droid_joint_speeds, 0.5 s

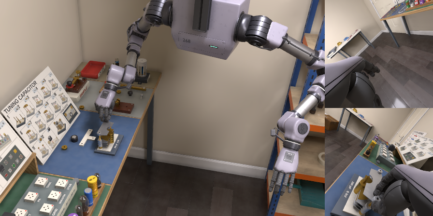R joints -48 36 126 4 -33 31, 281 -360 113, 11 3 -99, 99 6 11, 10, tips 15 33 124, 21 58 125, 5 58 126, -12 43 55, -28 40 51. L joints -46 62 117 12 -31 51, 328 449 126, 0 0 -100, -100 0 0, 96, tips 15 12 123, 26 -105 124, 5 -106 125, -16 -106 122, -40 -102 103. Torso joints 555. Base. Camera 1492 469 1158, -76 -34 -56, -43 90 4

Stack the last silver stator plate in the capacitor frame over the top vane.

[0.05, -0.07, -0.04, 0.06, 0.00, -0.15, 1.00, 0.000, 0.000, 0.000, 0.000, 0.000, 0.000, 0.000, 0.000, 0.000, 0.000, 0.000, 0.000, 0.000, 0.000, 0.000, 0.00, 0.00, 0.00, 0.00, 0.00, 0.00, 0.00, 0.000, 0.000, 0.000, 0.000, 0.000, 0.000, 0.000, 0.000, 0.000, 0.000, 0.000, 0.000, 0.000, 0.000, 0.000, 0.000, 0.000, 0.000, 0.000]
